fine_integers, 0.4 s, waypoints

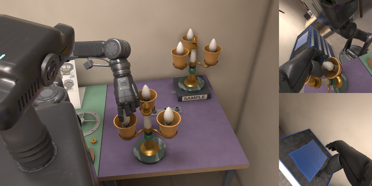R 338 -519 510, 0 0 -100, 100 0 0, 96, tips 15 -12 123, 21 106 124, 4 106 125, -13 107 122, -28 104 102. L 213 260 262, 0 1 -100, 18 98 1, 8, tips 5 -32 125, 27 -65 126, 6 -45 69, -10 -42 62, -21 -41 55. Base. Camera 91 -308 811, 24 74 -62, 93 -37 -8
33810,-51870,50998,22197,22208,69,9600,1493,-1203,12306,2112,10565,12424,394,10633,12532,-1255,10668,12163,-2816,10435,10223,21270,25967,26248,2808,31286,87,823,528,-3167,12486,2730,-6484,12554,645,-4496,6906,-987,-4159,6168,-2128,-4053,5533,0,0,0

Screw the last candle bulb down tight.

33750,-51755,51057,22191,22201,54,9600,1492,-1200,12307,2112,10562,12425,393,10631,12533,-1256,10666,12164,-2816,10434,10224,21184,26085,26130,2856,31285,93,326,-180,-3314,12444,3280,-6184,12478,636,-4513,6851,-995,-4158,6114,-2173,-4054,5553,5,2,1
